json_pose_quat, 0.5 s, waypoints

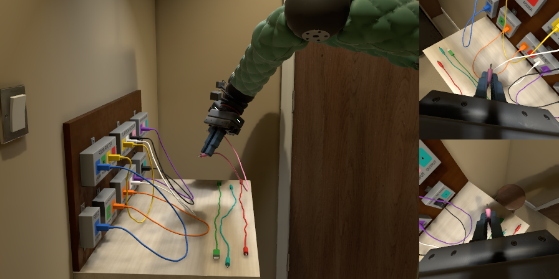R 808 -329 1011, 45 -39 -80, -65 -76 0, 9. L 814 10 1011, 47 38 -80, 62 -78 -1, 9. Base. Camera 759 1258 1300, 4 -98 -20, -100 -4 0
{"right": {"position": [0.808, -0.329, 1.011], "rotation": [0.110, 0.890, -0.330, 0.296], "gripper": 0.009}, "left": {"position": [0.814, 0.010, 1.011], "rotation": [0.109, -0.895, -0.313, -0.299], "gripper": 0.009}, "base": [0.000, 0.000, 0.000]}

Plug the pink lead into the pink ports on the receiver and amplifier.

{"right": {"position": [0.895, -0.310, 1.043], "rotation": [0.026, 0.944, -0.082, 0.318], "gripper": 0.000}, "left": {"position": [0.897, -0.122, 1.042], "rotation": [0.021, -0.945, -0.063, -0.319], "gripper": 0.000}}
